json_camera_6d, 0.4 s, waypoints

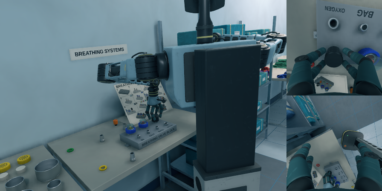R 444 -125 1233, 9 96 25, 27 22 -94, 112, tips 19 -66 131, 19 66 131, -19 66 131, -19 -66 131. L 73 130 1239, 8 96 25, -68 24 -70, 39, tips 19 28 131, 19 -28 131, -19 -29 131, -19 28 131. Base. Camera 525, -9 -96 -25
{"right": {"position": [0.444, -0.125, 1.233], "rotation": [0.958, -0.152, 0.241, 0.271, 0.221, -0.937], "gripper": 0.112, "thumb": [0.019, -0.066, 0.131], "index": [0.019, 0.066, 0.131], "middle": [-0.019, 0.066, 0.131], "ring": [-0.019, -0.066, 0.131]}, "left": {"position": [0.073, 0.130, 1.239], "rotation": [0.732, 0.113, -0.672, -0.676, 0.242, -0.696], "gripper": 0.039, "thumb": [0.019, 0.028, 0.131], "index": [0.019, -0.028, 0.131], "middle": [-0.019, -0.029, 0.131], "ring": [-0.019, 0.028, 0.131]}, "base": [0.000, 0.000, 0.000]}

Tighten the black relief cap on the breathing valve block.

{"right": {"position": [0.444, -0.125, 1.233], "rotation": [0.958, -0.153, 0.241, 0.271, 0.221, -0.937], "gripper": 0.112, "thumb": [0.019, -0.066, 0.131], "index": [0.019, 0.066, 0.131], "middle": [-0.019, 0.066, 0.131], "ring": [-0.019, -0.066, 0.131]}, "left": {"position": [0.074, 0.129, 1.240], "rotation": [0.992, -0.058, -0.116, -0.097, 0.256, -0.962], "gripper": 0.039, "thumb": [0.019, 0.028, 0.131], "index": [0.019, -0.028, 0.131], "middle": [-0.019, -0.027, 0.131], "ring": [-0.019, 0.029, 0.131]}, "base": [0.000, 0.000, 0.000]}
